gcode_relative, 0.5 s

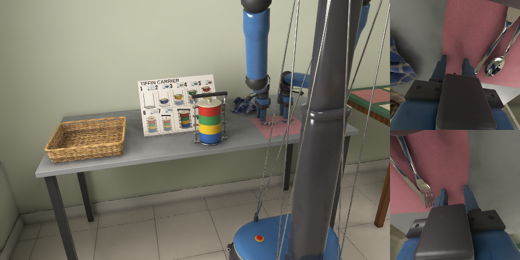R 443 -131 15, 0 0 -100, 100 -1 0, 40. L 449 8 15, 0 0 -100, -100 0 0, 40. Base. Camera -1108 702 715, 89 -17 -42, -21 -98 -4

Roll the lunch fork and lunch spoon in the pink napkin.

T1 G91 G1 X-0.2 Y-0.3 Z-3.1 A0.0 B0.2 C0.0 S40.0
T2 G91 G1 X0.1 Y-0.2 Z-2.7 A0.0 B0.2 C0.0 S39.6
